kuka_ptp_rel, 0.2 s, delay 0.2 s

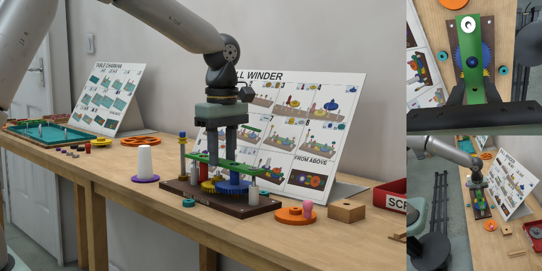R joints -13 26 -19 96 10 59 79, 563 -16 91, 0 0 -100, -100 -2 0, 35. Torso joints 391. Base. Camera -97 -842 328, 59 79 -17, 80 -60 -1

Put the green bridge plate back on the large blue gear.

PTP_REL {A1 0.02, A2 0.06, A3 0.02, A4 0.12, A5 0.03, A6 -0.17, A7 -0.04}
GRIP(25.1)
